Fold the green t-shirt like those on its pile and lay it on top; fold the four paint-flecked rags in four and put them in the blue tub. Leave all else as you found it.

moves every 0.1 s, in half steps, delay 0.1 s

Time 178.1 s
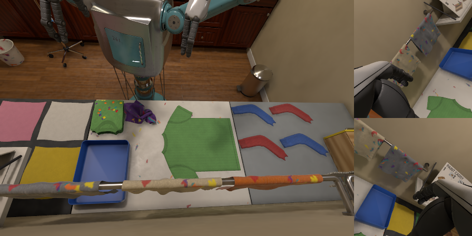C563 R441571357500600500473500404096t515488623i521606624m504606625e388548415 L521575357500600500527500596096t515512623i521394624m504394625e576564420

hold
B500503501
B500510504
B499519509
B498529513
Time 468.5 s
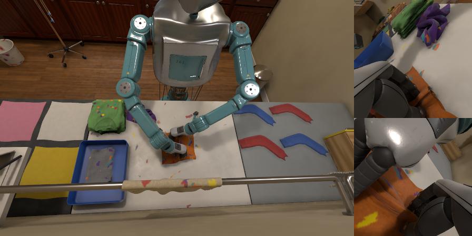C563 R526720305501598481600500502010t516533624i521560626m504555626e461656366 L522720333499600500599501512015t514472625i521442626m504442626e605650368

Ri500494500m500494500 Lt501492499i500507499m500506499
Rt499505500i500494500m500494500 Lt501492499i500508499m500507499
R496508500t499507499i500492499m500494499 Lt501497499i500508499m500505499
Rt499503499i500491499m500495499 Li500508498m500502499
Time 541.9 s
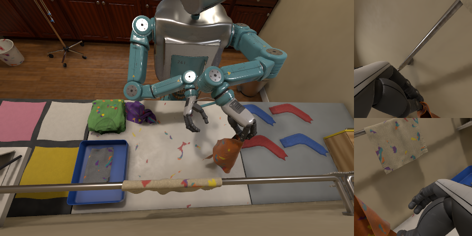C563 R546656324564540434428500430044t515517624i521577625m504577625e467663369 L571618296540581458444558558000t512459624i521454624m506451626e602601366

hold
hold
hold
hold
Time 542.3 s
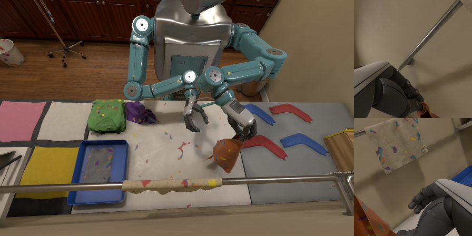C563 R546656324564540434428500430044t515517624i521577625m504577625e467663369 L571618296540581458444558558000t512459624i521454624m506451626e602601366

hold
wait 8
R506504496498506502500
R516508495496510502500
R524510493494514504500
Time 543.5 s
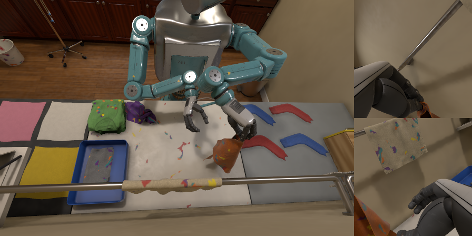C563 R547657323562540432427499432044t515517624i521577625m504577625e470664369 L571618296540581458444558558000t512459624i521454624m506451626e602601366

R528512491492518504500
R530514489492520504500
R532514489492522506500
R532514489492522506500
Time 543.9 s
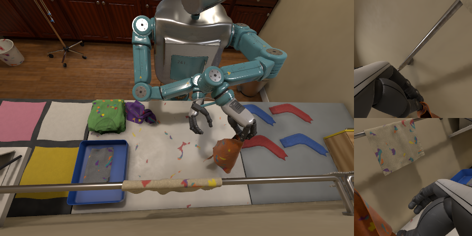C563 R552659321553538424420494441044t515517624i521577625m504577625e479664369 L571618296540581458444558558000t512459624i521454624m506451626e602601366

R532514489492520506500
R530514489492518508500
R530512489492518506500
R526510491494516506500
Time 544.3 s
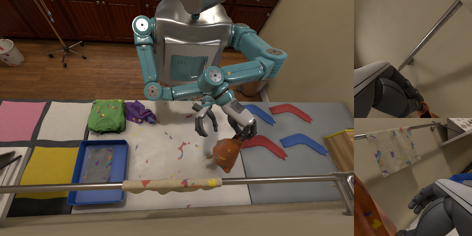C563 R559662318538535414412486455044t515517624i521577625m504577625e495663372 L571618296540581458444558558000t512459624i521454624m506451626e602601366

R520510495496512504500
R510506496498508502500
hold
hold
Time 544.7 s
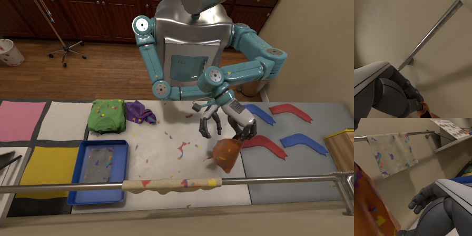C563 R562664317530533411409483463044t515517624i521577625m504577625e501663374 L571618296540581458444558558000t512459624i521454624m506451626e602601366

R500500500
hold
R502502496
R504504490
R507506482
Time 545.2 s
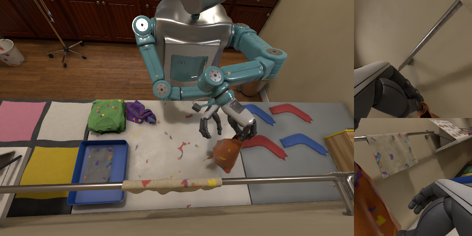C563 R562664316530534411409483463044t515517624i521577625m504577625e501663374 L571618296540581458444558558000t512459624i521454624m506451626e602601366

R507508476
R509510474
R509510474
R509508476
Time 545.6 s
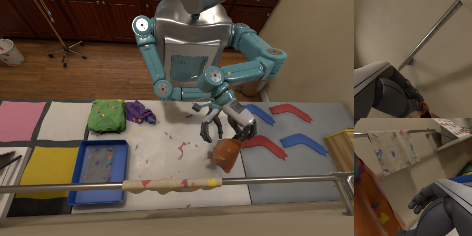C563 R564666312530534411409483463044t515517624i521577625m504577625e503662374 L571618296540581458444558558000t512459624i521454624m506451626e602601366

R507508478
R504506486
R502502494
hold
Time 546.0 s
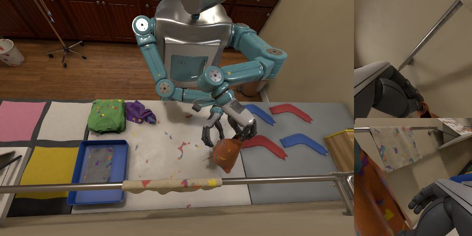C563 R565667307530534411409483463044t515517624i521577625m504577625e505661375 L571618296540581458444558558000t512459624i521454624m506451626e602601366

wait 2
R500500498t500505500i500496500m500496500
R500498494
Ri500496500m500496500
Rt500503500i500496500m500496500
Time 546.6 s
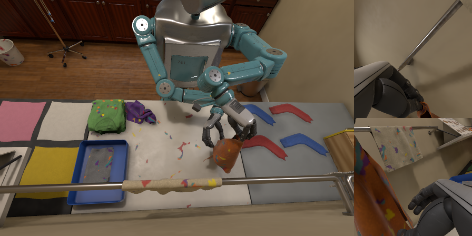C563 R565667307530534411409483463038t516520624i521574625m504574625e505661375 L571618296540581458444558558000t512459624i521454624m506451626e602601366

Rt500503500i500496500m500496500
Ri500496500m500496500
Rt499503500i500496500m500496500
Rt499503500i500496500m500496500
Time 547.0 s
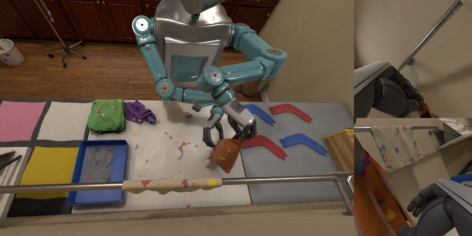C563 R565667306530534411409483463030t516524624i521569625m505569625e505661375 L571618296540581458444558558000t512459624i521454624m506451626e602601366

Rt500503500i500496500m500496500
Rt500503500i500496500m500496500
Rt500503500i500496500m500496500
Rt500503500i500496500m500496500
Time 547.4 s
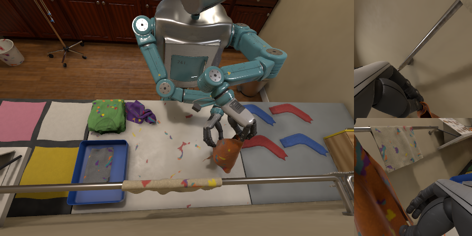C563 R565667307530534411409483463022t515527624i521564625m505564625e505661375 L571618296540581458444558558000t512459624i521454624m506451626e602601366

Rt500504500i500496500m500496500
Rt500504500i500496500m500496500
Rt500504500i500496500m500496500
Rt500504500i500496500m500496500
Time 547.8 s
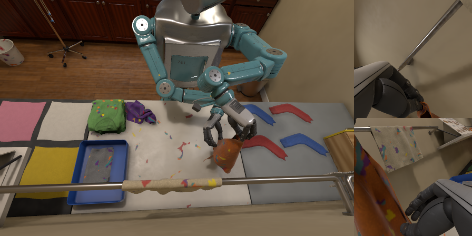C563 R565667306530534411409483463013t515532624i521559625m505559625e505661375 L571618296540581458444558558000t512459624i521454624m506451626e602601366

Rt500504500i500496500m500496500
Rt500504500i500495500m500496500
Rt500504500i500495500m500495500
Rt500504500i500495500m500495500
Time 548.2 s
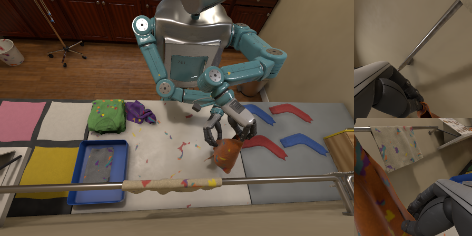C563 R565667306530534411409483463003t515536624i521554625m505554625e505661375 L571618296540581458444558558000t512459624i521454624m506451626e602601366

Rt500504500i500495499m500495500
Rt500504500i500494499m500495500
Rt500505500
Rt500507500
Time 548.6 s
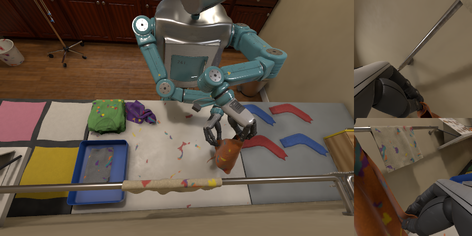C563 R565667306530534411409483463000t515537625i521551626m505549626e505661375 L571618296540581458444558558000t512459624i521454624m506451626e602601366

Rt501513496i499492497m500496498
Rt503526489i498483493m500491495
Rt504537480i497475487m501486492
Rt505537480i497475487
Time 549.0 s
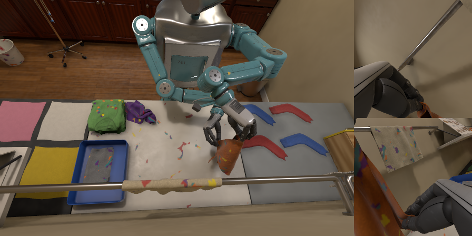C563 R565667306530534411409483463000t514539625i520550625m503548625e505661375 L571618296540581458444558558000t512459624i521454624m506451626e602601366

hold
hold
Rt505535481
hold
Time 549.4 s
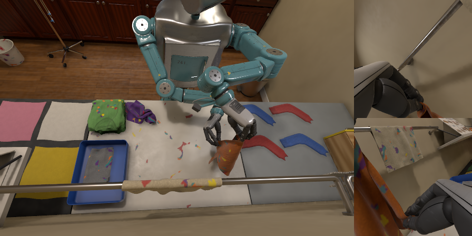C563 R565667306530534411409483463000t515541625i521549625m504547625e505661375 L571618296540581458444558558000t512459624i521454624m506451626e602601366

hold
hold
hold
hold
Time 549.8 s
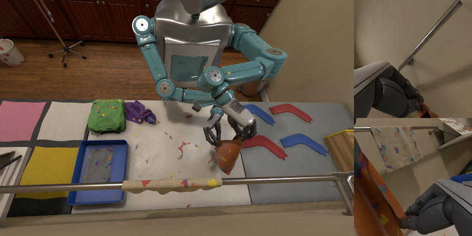C563 R565667306530534411409483463000t515541625i521549625m504547625e505661375 L571618296540581458444558558000t512459624i521454624m506451626e602601366

hold
hold
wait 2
R486498506502490498500 L498498508502510502500
R472498513502480496500e429516478 L495498516506518504500
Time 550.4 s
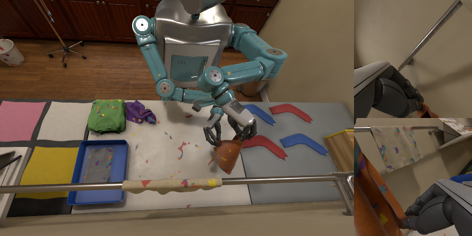C563 R565667307530534411409483462000t515541625i521549625m504547625e503662374 L571618296540581458444558559000t512459624i521454624m506451626e603601366

R461496517504474494500e411514475 L493498522508524504500
R461494517506474494500e411506479 L491500522508526504500
R459492517506472494500e410510489 L493500522508528506500
R459490517506472496500 L491500524510528506500
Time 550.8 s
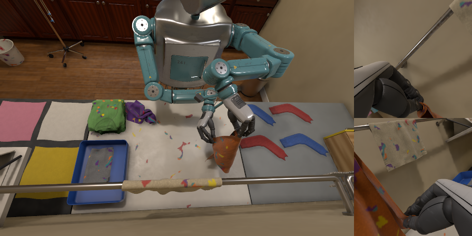C563 R558666310547535419417488446000t514541624i522549625m504547625e484664370 L569618301530585456453553571000t512459624i521454624m505451626e612600368

R455490517508472496500 L491502524510530504500t507467483
R453488516508472496500 L491502524510530504500
R451486516508470498500 L493502524510532504500
R449484516510470502500e402480503 L491502526512532504500e543502517
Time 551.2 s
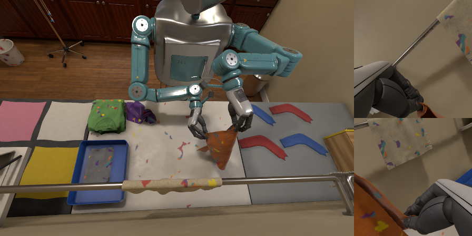C563 R549664315564538433429494430000t514542624i522549625m504547626e465665370 L567619306517588456468547582000t512459624i521454624m505451626e621602370

R447482516512470504500e402468505 L491502526512534502500e541502517
R448480514512470506500 L489502526510534502500e539504517
R448476514512470508500 L489504526510536502500
R447474516512470510500t506534482 L489504526512536500500
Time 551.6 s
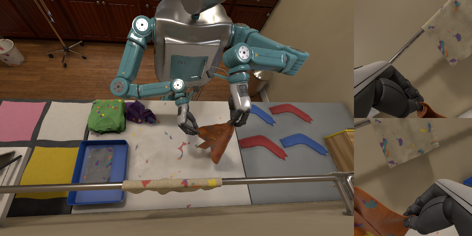C563 R539660319575545451446498416000t514542624i522549625m504547626e445657372 L565619311505592460489540591000t512459624i521454624m505451626e629603374

R447472516514472510500 L491504526512536500500
R448470514514472512500 L489504526512536500500
R450468514514474514500 L489506526512536498500
R452466514513476516500e443430520 L489506526510536498500
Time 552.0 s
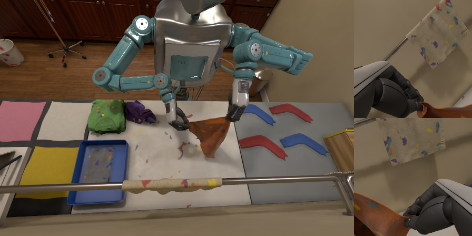C563 R528655323578555471465502406000t514543624i522549625m504548626e429646377 L562620317496595468513532594000t512459624i521454624m505452626e635605376

R453464514513478516500e453434520 L489508526510538498500
R455464515511480518500 L489508526512538496500
R459464515509482518500 L487508526512536496500
R463464515507486518500 L487508526510536496500
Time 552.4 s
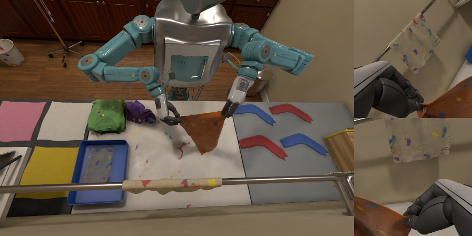C563 R518648326574566488478506403000t513543624i522549625m504548626e421634381 L559622323491597477539524589000t512459624i521454624m505452626e639608378

R465464517507488518500 L487510526510534494500
R469464517505488518500 L489510526510534494500
R471464517505490518500 L487510526510534494500
R473468517503492518500 L487508524508534492500
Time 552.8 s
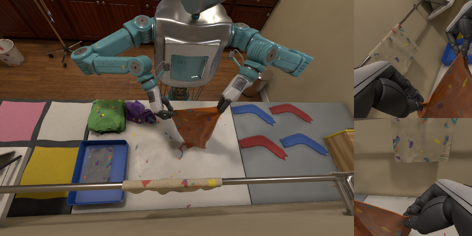C563 R511640330566575497486508401000t513543624i522549625m504548626e419627382 L557624329490599487560517578000t512459624i521454624m505452626e639610378

R477472517503494518500 L487510524508534492500
R479474517501496518500 L489510524506532492500
R481476515501496516500 L489510524506530492500e492502494
R481478515501498516500 L489510524506528492500e490498494
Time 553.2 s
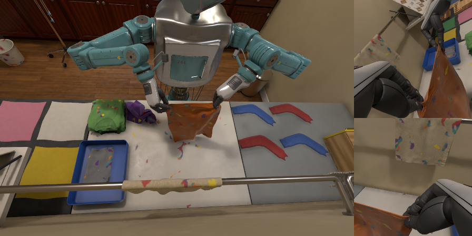C563 R506635334555583501489508401000t513543624i522549625m504548626e419622382 L554626334492600494578510562000t512459624i521454624m505452625e637611376

R483480515502498514500 L491510522506528490500
R485482516502498514500 L493510520504528490500
R488486514502498514500 L493512518504526492500
R488486512502500512500 L495512516504522492500
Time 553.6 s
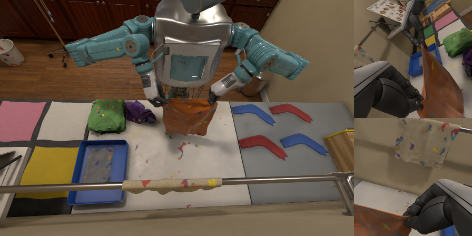C563 R503631338547588503490508401000t513543624i522549625m504548626e420617382 L551628339497600499589503545000t513458624i521453625m505452625e634611374

R490492506502500506500 L498508510502514494500
R494496502 L502504504
hold
hold
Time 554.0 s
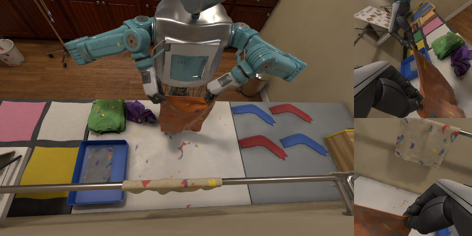C563 R502629339543590504490509401000t513543624i522549625m504547626e420616381 L550629341499600500593501537000t513458624i521453625m505452625e633612373

hold
hold
hold
hold
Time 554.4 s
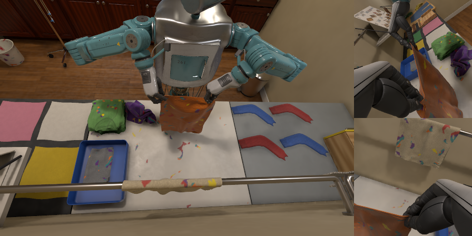C563 R502629339543590504490509401000t513543624i522549625m504547626e420616381 L550629341499600500593501537000t513458624i521453625m505452625e633612373

hold
hold
hold
hold
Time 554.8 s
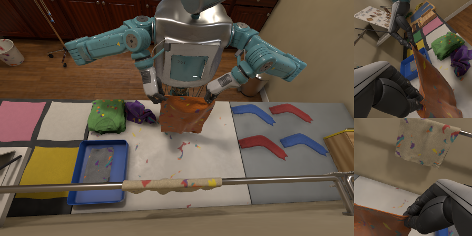C563 R502629339543590504490509401000t513543624i522549625m504547626e420616381 L550629341499600500593501537000t513458624i521453625m505452625e633612373

hold
hold
hold
hold
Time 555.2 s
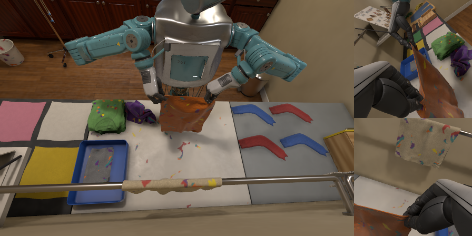C563 R502629339543590504490509401000t513543624i522549625m504547626e420616381 L550629341499600500593501537000t513458624i521453625m505452625e633612373

hold
hold
hold
hold
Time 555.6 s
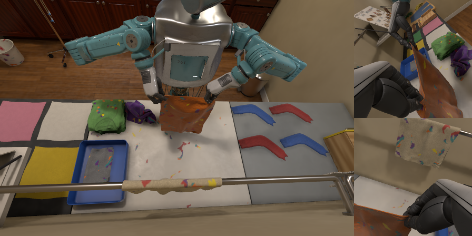C563 R502629339543590504490509401000t513543624i522549625m504547626e420616381 L550629341499600500593501537000t513458624i521453625m505452625e633612373

hold
hold
hold
hold
R496506494 L504508496
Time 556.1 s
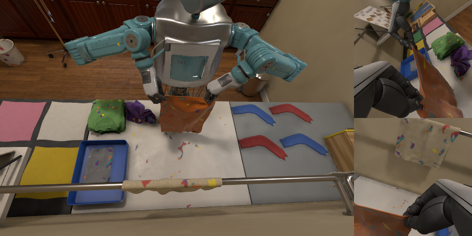C563 R502629339543590504490509401000t513543624i522549625m504547626e420616381 L550629341499600500593501537000t513458624i521453625m505452625e633612373

R496514490502500502500 L504516492
R496520486 L504522488
R498520486 L504522486
R498522486502502502500 L502524486500500498500
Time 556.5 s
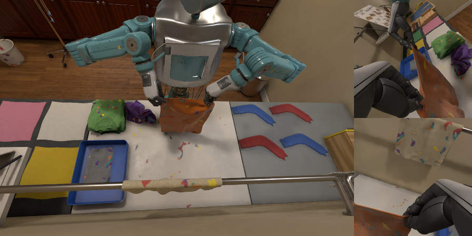C563 R502632338542590505490510401000t513543624i522549625m504547626e421617381 L550632339499600500593501537000t513458624i521453625m505452625e633613373

R497524484 L502526486
R497524482502500502500 L503526482
R499526482 L503526482500500498500
R499528480502500502500 L503528482
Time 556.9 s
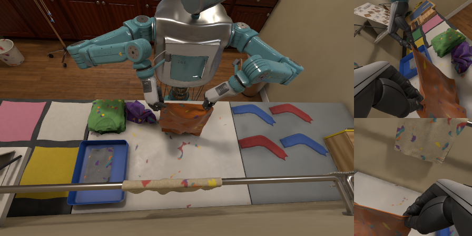C563 R503638334541591506490511401000t513543624i522549625m504547626e421620380 L550637336499600500593501536000t513458624i521453625m505452625e632616372

R499528478 L505530480500500498500
R499528478 L505530478
R499530478e502506498 L503530478
R499530476502500502500 L503532478500500498500e498510498
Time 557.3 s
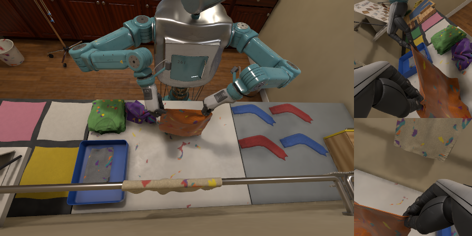C563 R503643330540591507490512401000t513543624i522549625m504547626e422622379 L550643332499600500593500536000t513458624i521453625m505452625e632620372

R499528472 L505532476
R499530472500502502500 L505530474
R499532472498502502500 L505532472500500498500
R499532470 L505530470
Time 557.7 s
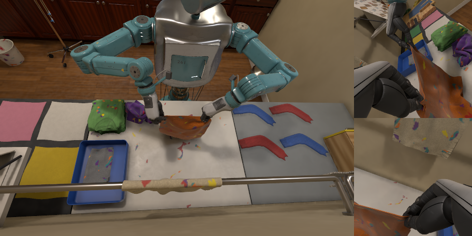C563 R503649325539592507490512401000t513543624i522549625m504547626e424624378 L550649327499600501594500535000t513458624i521453625m505452625e630622371

R499532468 L505530470
R499530468498500502500 L505530470498500498500
R499530470 L505532470
R499530468 L505532470
